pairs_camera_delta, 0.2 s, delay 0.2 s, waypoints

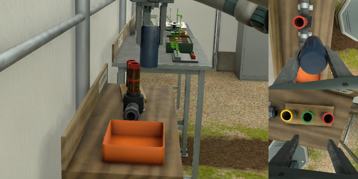R 46 -201 1741, -3 97 25, -1 -25 97, 72. L 48 -153 1378, -4 97 25, 99 0 14, 58. Camera 1297, 3 -97 -26

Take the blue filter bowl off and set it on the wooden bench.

R: position x=-24 y=+17 z=+24 rotation rx=-0.5 ry=+17.6 rz=+4.8 | L: position x=+29 y=+89 z=-26 rotation rx=-0.2 ry=+3.5 rz=+0.4 grip=-10
